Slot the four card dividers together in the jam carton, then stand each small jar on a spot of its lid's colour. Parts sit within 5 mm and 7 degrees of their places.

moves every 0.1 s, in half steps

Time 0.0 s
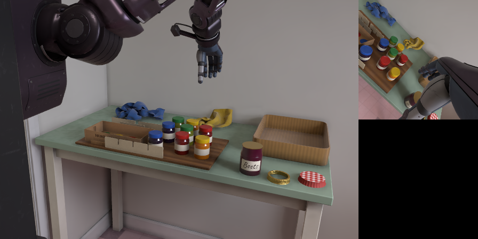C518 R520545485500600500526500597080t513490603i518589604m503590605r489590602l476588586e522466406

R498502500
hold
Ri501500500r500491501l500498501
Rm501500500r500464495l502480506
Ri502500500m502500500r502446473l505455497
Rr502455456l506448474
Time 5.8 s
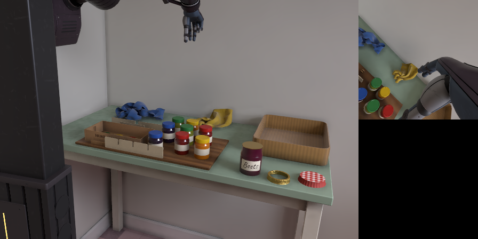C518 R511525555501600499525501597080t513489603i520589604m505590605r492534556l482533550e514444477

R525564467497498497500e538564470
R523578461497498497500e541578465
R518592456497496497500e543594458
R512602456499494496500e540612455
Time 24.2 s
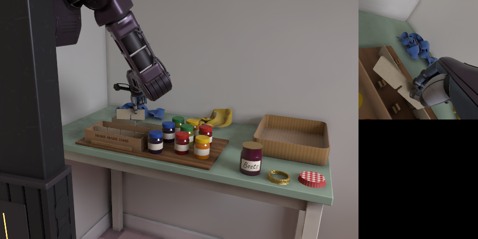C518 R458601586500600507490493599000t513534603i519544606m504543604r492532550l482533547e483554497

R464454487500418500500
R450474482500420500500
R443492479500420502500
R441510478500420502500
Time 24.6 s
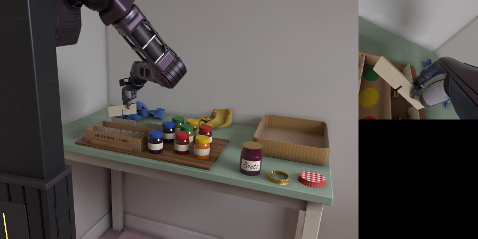C518 R449596582496600506442493581000t513534603i519544606m504543604r492532550l482533547e494545502

R441518478500420502500
R441526480500420500500
R441528480500424500500
R444530481500440500500
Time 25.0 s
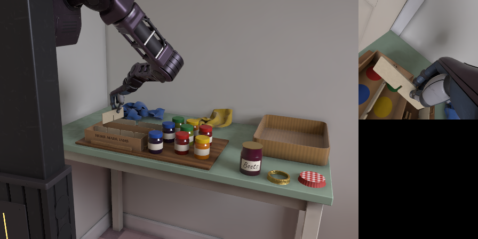C518 R438600578494600504410493543000t513534603i519544606m504543604r492532550l482533547e492541511

R448528482500458500500
R464520487500478500500
hold
hold
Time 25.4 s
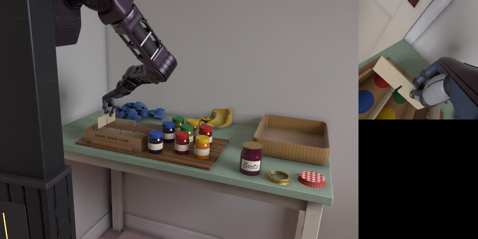C518 R432603576493600503405493530000t513534603i519544606m504543604r492532550l482533547e487542514

hold
R500508500499498502500
R500514500499496504500
R498518500
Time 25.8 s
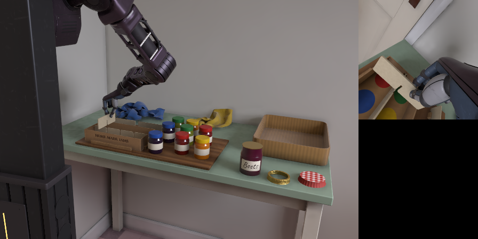C518 R432605576491600502405491529000t513534603i519544606m504543604r492532550l482533547e486543514

R498518500
R498522500500498500500
R500528500
R500524500
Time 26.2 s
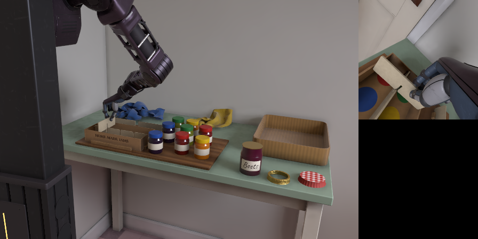C518 R432609576491600502404491528000t513534603i519544606m504543604r492532550l482533547e483544515

hold
hold
hold
R498508499
R498516499501500498500
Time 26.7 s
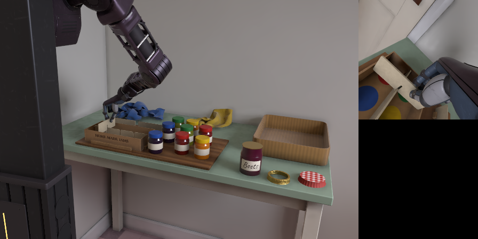C518 R432610576491600502404491528000t513534603i519544606m504543604r492532550l482533547e482544515

R498522499
R498524499
R498528499
R498530500
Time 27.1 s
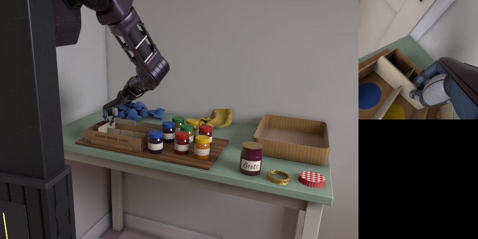C518 R432614576492600502404491528000t513534603i519544606m504543604r492532550l482533547e480546515

R500528500
R500520500
R500512498
hold
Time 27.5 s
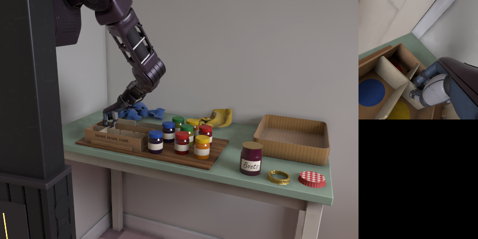C518 R432618576492600502404491528000t513534603i519544606m504543604r492532550l482533547e477547515

hold
hold
R498504500t501513495i499494498m500494497
Rt501500500i500499500m500499500
Rt500498500i500502500m500502500
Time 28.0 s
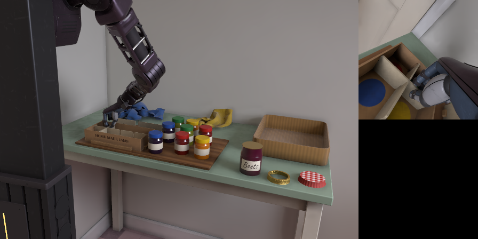C518 R432618576492600502404491528000t513534604i519545606m504544604r492532550l482533547e477547515

R500502500t500496500i500504500m500504500
Rt500490500i499512500m500511500r500500501l500500501
R500498500t500488500i500513499m500512500r500501503
R498490500t500492500i500508499m501509500r500500503
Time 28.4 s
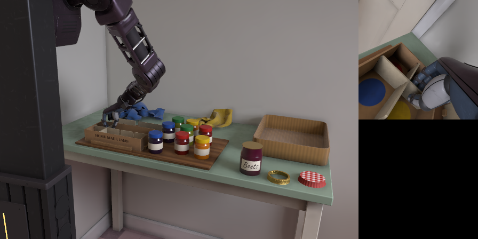C518 R432618576492600502404491528016t513525604i519554606m504553605r492532551l482533548e477547515

R500480500500502500500m501504501r499501504l500500501
R501462504500512500500l500500501
R504448509500526500500t500501501
R509448518500544500500r500501501
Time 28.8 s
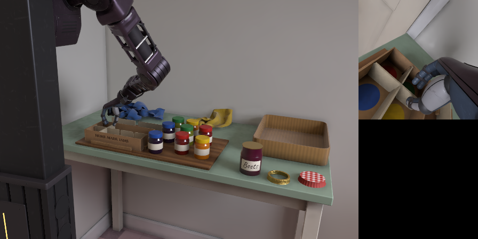C518 R433611577492600503407492535023t513521604i519557605m505557606r491533554l482533549e482545514

R514460523498560500500r500501501
R516476531498570500500l500499501
R518486537500572500500
R520498538500572500500
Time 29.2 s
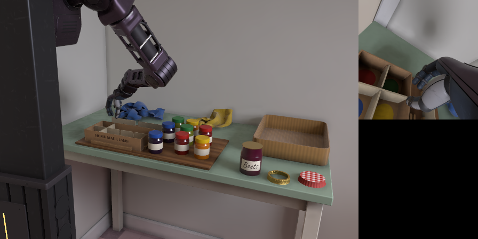C518 R436605582494600505428492569022t513522605i519557605m505557606r491534555l482533550e486546510

R520504540500572500500
R520510538500572500500
R520514540500574500500
R520518538500574500500
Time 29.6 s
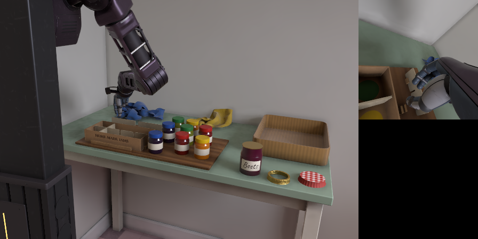C518 R440606590497600507467492594022t513522605i519557605m505557606r491534555l482533550e478552506

R522520538500574498500
R520522536500572498500
R520522536498570499500e422506526
R520524538498558499500
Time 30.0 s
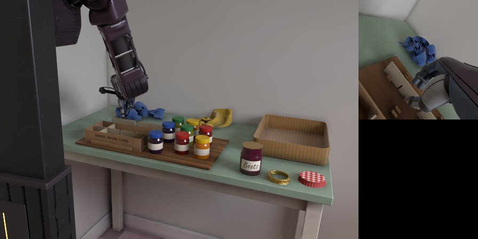C518 R444609597500600508512492599022t513522605i519557605m505557606r491534555l482533550e463556508

R520522538500542498500
R513516526
R505508511
hold
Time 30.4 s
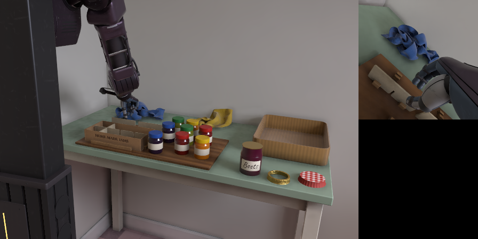C518 R447612603502600507530492595022t513522605i519557605m505557606r491534555l482533550e457554514

hold
hold
R500518498500502500500t500506500i501497501m500494500
R498532499
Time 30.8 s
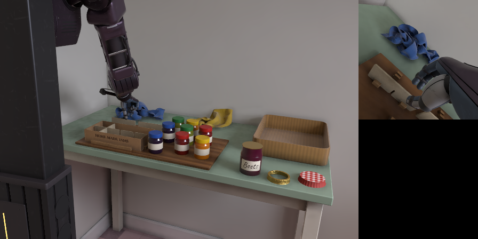C518 R447614602503600507531492595018t513525605i520556606m505554606r491534555l482533550e457554514

R498538499t500506499i500496500m500494499
R498532500t500506500i500493500m500494500
R500520500t500505500i500493500m500494500
R500510498i500494500
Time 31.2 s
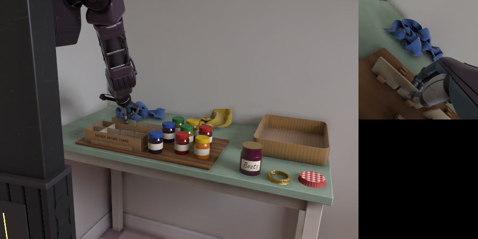C518 R447618602502600507531492595004t513531605i520549606m505547606r491534555l482533550e455553516

Rt500505500i500493500m500494500
Rt500505500i500493500
Rt501511496i499494497m499495497r500500499l501500499
Rt502522489i497490494m499491493r500500497l501500498
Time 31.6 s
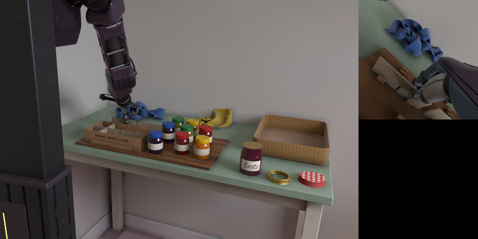C518 R447618602502600507531492595000t513533605i520545606m505544606r491534555l482533550e455553515

Rt504530483i496488493m499487491
Rt504528484l501500498
Rt504527485i497486493m499486492r500500498l501500498
Rt504526486r500498496
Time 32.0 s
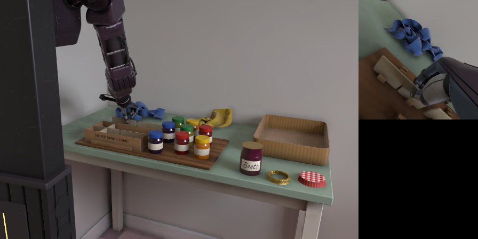C518 R447619602502600507531492595000t512535604i518546605m504545605r492534552l483533547e455553515

Rr500498497
Ri498486494
hold
hold
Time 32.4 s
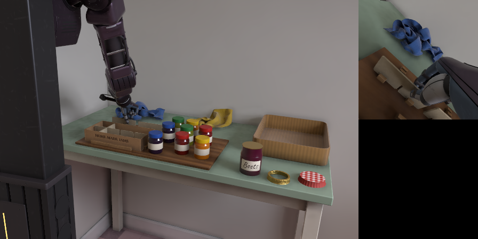C518 R447619602502600507531492595000t512535604i516546605m504545605r492532550l483532546e455553515

hold
R500502500
hold
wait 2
R500482498
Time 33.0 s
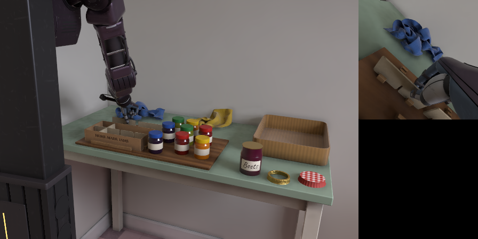C518 R447618602502600507531492595000t512535604i516545605m504545605r492532550l483532546e455553515

R500462498500496500500
R500442494500478500500
R500436485500454500500
R499440473500434500500
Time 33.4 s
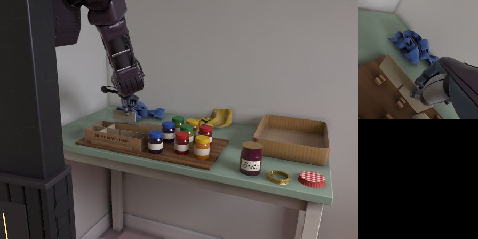C518 R447608601501600507513492599000t513535604i516546605m504543604r492532550l483532546e461554511

R499450463500424500500
R499464455500422500500e608472479
R499474449500422500500e606460486
R500486444500422500500
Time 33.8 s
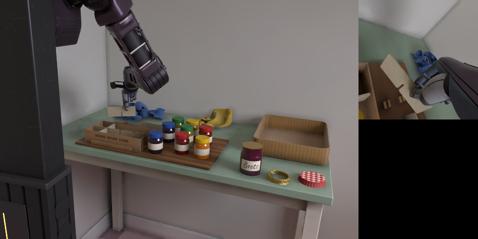C518 R447601592498600507465492593000t513535604i516546605m504543604r492532550l483532546e480551507

R500492442498422500500
R499498440499420502500
R500502442499422502500
R502506442500422502500
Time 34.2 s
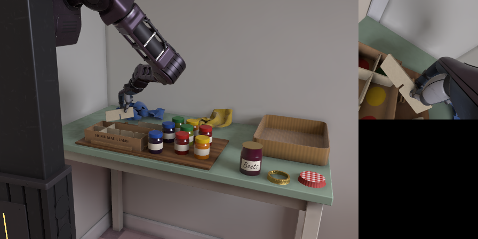C518 R447600581495600505424493565000t513535604i516546605m504543604r492532550l483532546e493542507

R500508444500426500500
R499516447500438500500
R499522455500456500500
R498520469498476500500
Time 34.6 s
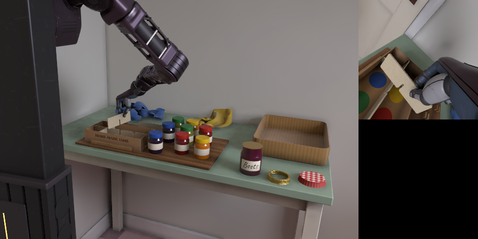C518 R447603571493600503406492533000t513535604i516546605m504543604r492532550l483532546e496540507

hold
hold
R498502500
hold
R500504500500494502500
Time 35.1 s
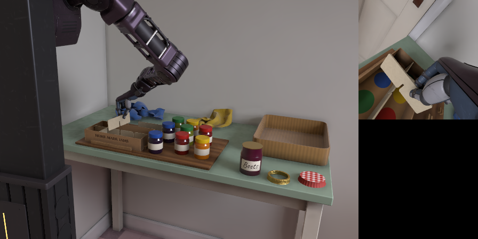C518 R447603571493600502405492531000t513535604i516546605m504543604r492532550l483532546e495541507

R500508500499480504500
R498510500498468507500
R498510500498464507500
R498510499499470504500
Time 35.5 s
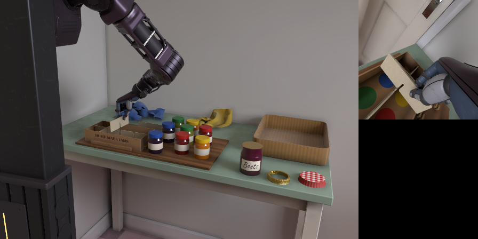C518 R447605570488599499401489512000t513535604i516546605m504543604r492532550l483532546e492541511

R498512499
R498518499500494500500
R498528499
R500528500
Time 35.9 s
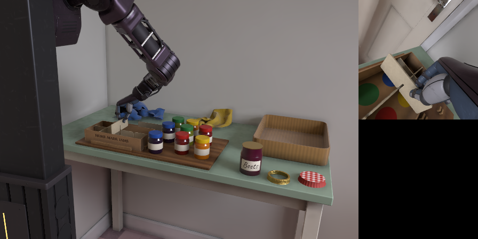C518 R447608570488599499401488508000t513535604i516546605m504543604r492532550l483532546e489542513

hold
hold
hold
R498508499499498502500
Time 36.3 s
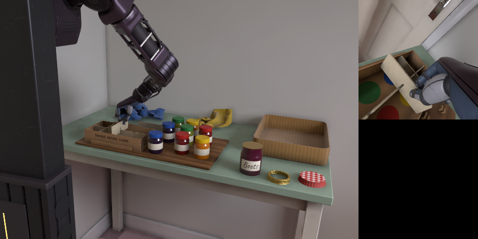C518 R447610570488599499401488508000t513535604i516546605m504543604r492532550l483532546e488542513

R498516499
R498520500
R500524500
R500528500
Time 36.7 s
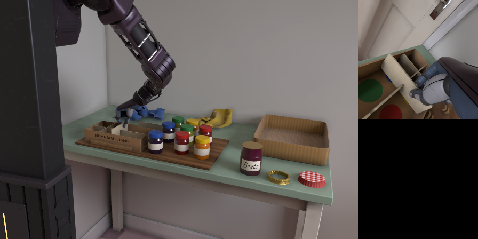C518 R447613570487599498401487507000t513535604i516546605m504543604r492532550l483532546e485543514

R500530500
R498526500
R498520500
R498514499
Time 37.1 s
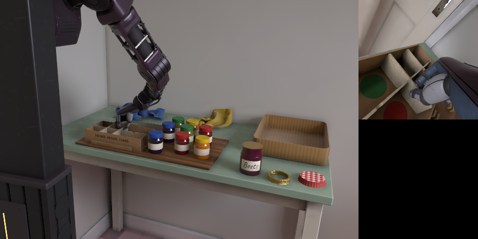C518 R447617570487599498401487507000t513535604i516546605m504543604r492532550l483532546e481544516

hold
hold
R500502500
hold
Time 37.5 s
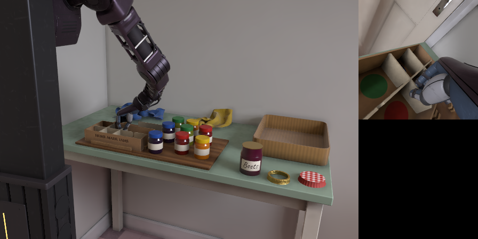C518 R447618570487599498401487507000t513535604i516546605m504543604r492532550l483532546e481544516

hold
Rt501514494i500492497m500494496
Rt499500500i500499500m500499500
Rt500498500i500502500m500502500
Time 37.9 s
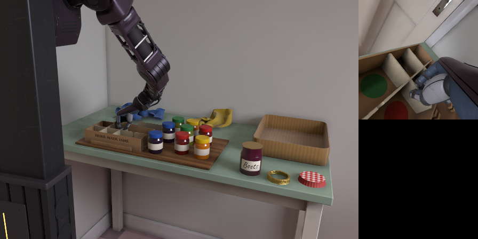C518 R447618570487599498401487507000t513534604i516547606m504544605r492532550l483532546e481544516

Rt500496500i499504500m500504500
R500500500t500490500i499511500m500511500r500500501l500500501
R498498500t500487500i502510500m501512501r500501503l500500502
R498488500t500491500i504506500l500500503
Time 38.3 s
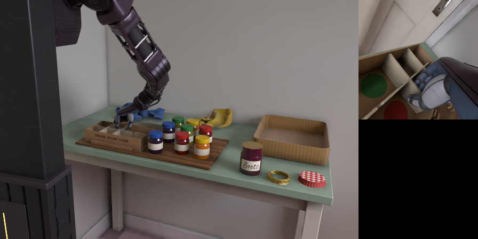C518 R447617570487599498401487507019t513524604i516557606m504555605r492532552l482532548e481544516

R500476500500502500500m501504500r500500502
R507456504500518500500r500501503
R517442508500536498500i501499500l500500501
R526444514498556499500
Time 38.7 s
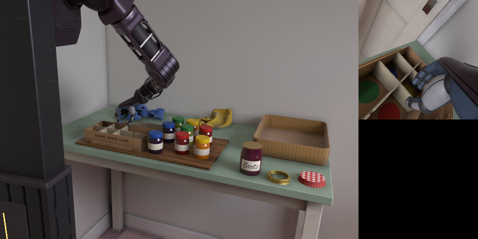C518 R449609572488599500403488521022t513522604i519557606m505557605r492533555l482532550e488543511

R534460518498570499500
R539480523498578499500e548490453
R542492527500580498500e537490460
R544502528500580498500
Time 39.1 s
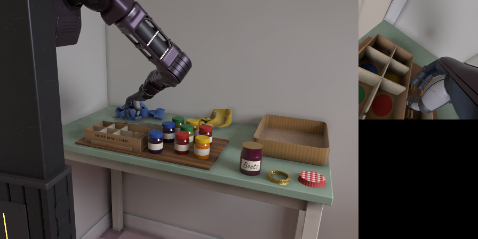C518 R457604576491599504424490565022t513522604i519556606m505557605r492533555l482532550e498541503

R544508528500580498500
R542512529500580498500
R540514529500580498500
R542518529500580498500
